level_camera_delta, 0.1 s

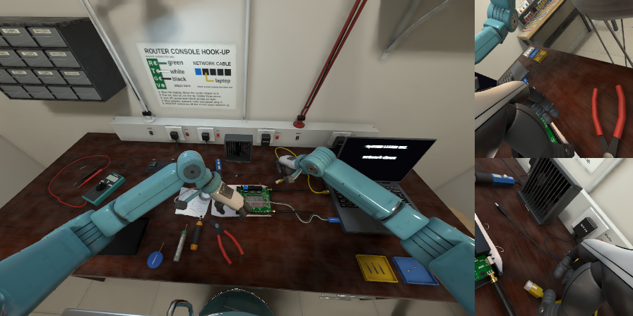R 191 540 403, 0 100 -1, -32 0 95, 11, tips 17 28 107, 18 66 108, 6 43 74. L -19 502 223, 0 100 0, -97 0 22, 46, tips 15 -17 124, 21 -77 126, 4 -78 125. Base. Head 3 47. Camera 1324, 0 73 69, 100 0 0

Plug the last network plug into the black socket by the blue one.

R500500500500500500501t500500500i500499500 L500500500500500500501t500500500i500500500m500500500 B500500500 E499500
